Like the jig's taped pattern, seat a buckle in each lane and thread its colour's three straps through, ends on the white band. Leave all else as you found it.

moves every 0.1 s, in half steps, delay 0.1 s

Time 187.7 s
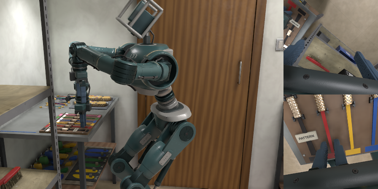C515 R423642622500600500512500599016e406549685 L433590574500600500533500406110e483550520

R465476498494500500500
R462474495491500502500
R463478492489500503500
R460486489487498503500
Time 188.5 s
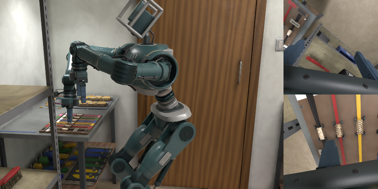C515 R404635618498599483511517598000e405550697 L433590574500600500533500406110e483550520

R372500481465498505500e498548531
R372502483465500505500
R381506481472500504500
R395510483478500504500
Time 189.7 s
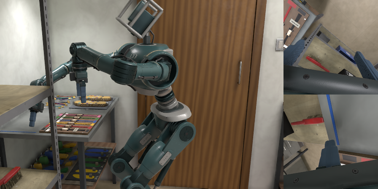C515 R359638610495587450509550586000e405570697 L432590574500600500533500406110e483550520

R501522490
R500520492
R502514494
hold
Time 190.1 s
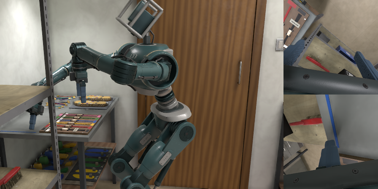C515 R360642609495587450509550586000e405572694 L432590574500600500533500406110e483550520

hold
hold
R498502499
R498504499
R500508500
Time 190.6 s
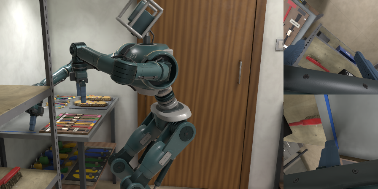C515 R360643609495587450509550586000e405572694 L433590574500600500533500406110e483550520

R499510502
R499510502
R498510499
R500512500
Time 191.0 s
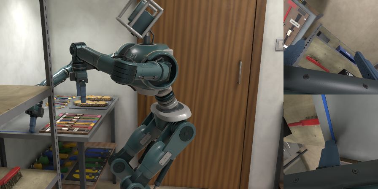C515 R359644609495587450509550586000e405574694 L433590574500600500533500406110e483550520

R502500501
hold
hold
hold
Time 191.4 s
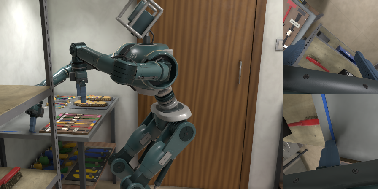C515 R359644609495587450509550586000e405574694 L433590574500600500533500406110e483550520

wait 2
R501500513
R503500526
R502500536
R504500537
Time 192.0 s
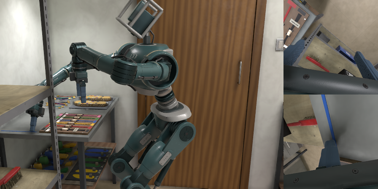C515 R360644611495587450509550586000e405573697 L433590574500600500533500406110e483550520

R504500537
R503498532500498500500
R502490521
R500482508504498499515
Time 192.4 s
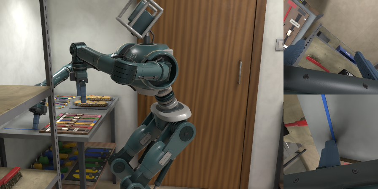C515 R361644619495587450509550586000e406572704 L433590574500600500533500406110e483550520

R499484502513494499500
R502492501523490498500
R503494503536484498500
R501492504544480498500
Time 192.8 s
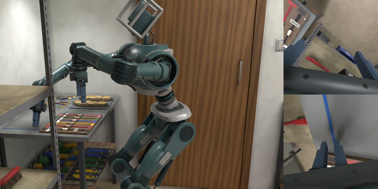C515 R361641620497591458505542591015e405569701 L433590574500600500533500406110e483550520

R501490504548480501500
R501492504545482502500
R499490504534484503500
R499494504522490502500
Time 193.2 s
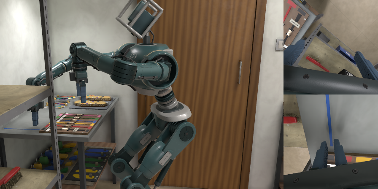C515 R361639621501599489492511599015e405565685 L433590574500600500533500406110e483550520

R499498504512496501500
hold
hold
R501500498500506500500
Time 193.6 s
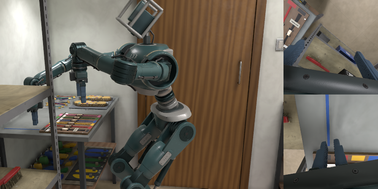C515 R361639622500600500487500599015e406564679 L432590574500600500533500406110e483550520

R501498496500512500500
R502498494500520500500
R500498494500526500500
R499498496500524500500
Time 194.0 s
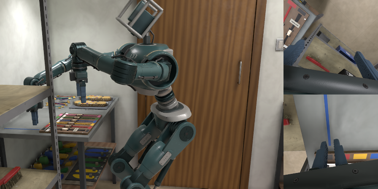C515 R361638621500600500495500600015e406564678 L433590574500600500533500406110e483550520

R501500498500516500500
R501500498500508500500
hold
hold
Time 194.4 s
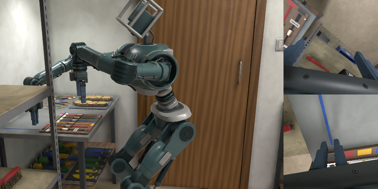C515 R361638620500600500508500600015e407564677 L433590574500600500533500406110e483550520

hold
R500512500
R499524502
R499530502
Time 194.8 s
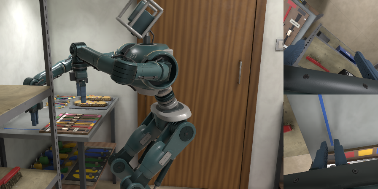C515 R361640620500600500508500600015e407565677 L433590574500600500533500406110e483550520

R500530500
R501524498
R498518499
hold
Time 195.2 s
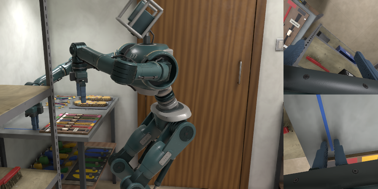C515 R361645620500600500508500600015e407568676 L432590574500600500533500406110e483550520

hold
R500504500500500500493
hold
hold
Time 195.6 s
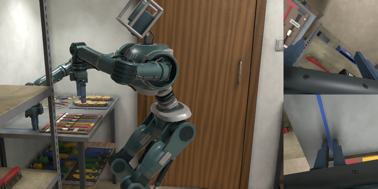C515 R361646620500600500508500600008e408569675 L433590574500600500533500406110e483550520

R500504500500500500497
hold
hold
R504484501
R510462503
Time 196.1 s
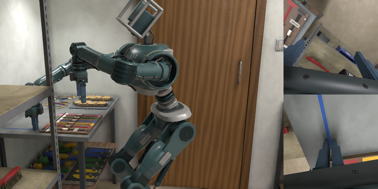C515 R361646620500600500508500600006e408569675 L433590574500600500533500406110e483550520

R520426502e488442534
R535402502e492424542
R554392499e497420547
R575394498e503422549
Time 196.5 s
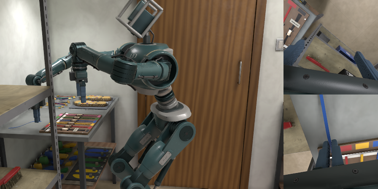C515 R365632621500600500508500600006e406558682 L432590574500600500533500406110e483549520

R593400503e508422552
R602412514
R610438531499500498500
R616464545
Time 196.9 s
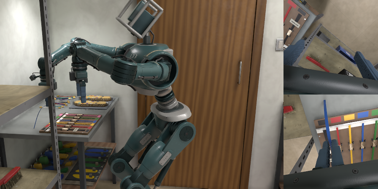C515 R383611622499600500508500600006e407542693 L433590574500600500533500406110e483550520

R621484557
R621496563e519474566
R619502565e520476562
R616504560501502498500e517484550
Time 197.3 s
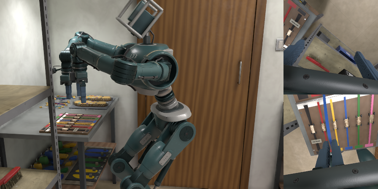C515 R408607634499600499508501600006e410535708 L433590574500600500533500406110e483550520

R599512547e510494532
R577520528501500496500e503500511
R553524513502500494500e497504497
R535526502500500494500
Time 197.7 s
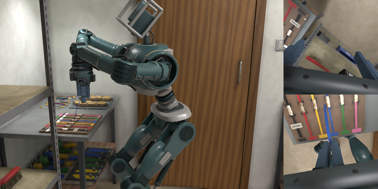C515 R428609644500600499509501600006e413533715 L433590574500600500533500406110e483550520

R537542496500500492500
R548562493499500487500
R558580492499500483500
R562588493497500482500e478554461
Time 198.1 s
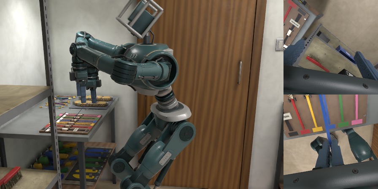C515 R437618643506600500509500600006e410537711 L433590574500600500533500406110e483550520

R552572494498500485500
R535548495499500489500
R515522498
hold
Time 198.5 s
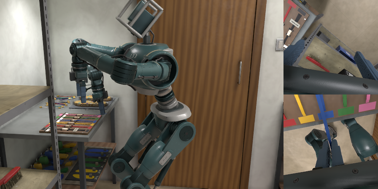C515 R448633642517599499509500600006e406547704 L433590574500600500533500406110e483550520

R500500500
hold
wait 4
R513504499
R526510497
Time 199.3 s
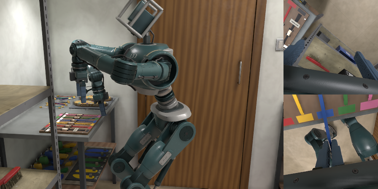C515 R448634642517598498509500600006e406548704 L433590574500600500533500406110e483550520

R535514495
R532512497
R517510499
R498510499499500502500
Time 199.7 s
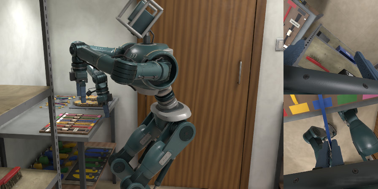C515 R454636641517599498509500600006e405550698 L433590574500600500533500406110e483550520

R485510500501500504500
R479510502501500504500
R470510504501500504500
R461512506500500506500
